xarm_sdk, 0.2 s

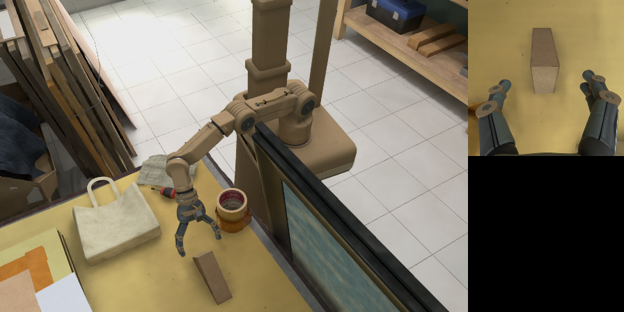R 307 -415 93, 59 0 -81, 13 -99 9, 96, tips 0 -56 122, 10 55 123, -10 55 123. Camera 892 -524 1066, -64 24 -73, 37 93 -2
arm.set_servo_cartesian([307.1, -414.9, 93.4, 173.6, -35.7, 11.0])
arm.set_gripper_position(771)
arm.move_thumb(0.0, -55.8, 122.1)
arm.move_index(9.7, 54.7, 123.2)
arm.move_middle(-9.7, 54.5, 123.2)

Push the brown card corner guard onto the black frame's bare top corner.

arm.set_servo_cartesian([317.5, -412.3, 75.7, 173.7, -37.9, 10.9])
arm.set_gripper_position(616)
arm.move_thumb(0.0, -45.8, 122.1)
arm.move_index(9.7, 42.7, 123.2)
arm.move_middle(-9.7, 42.5, 123.2)
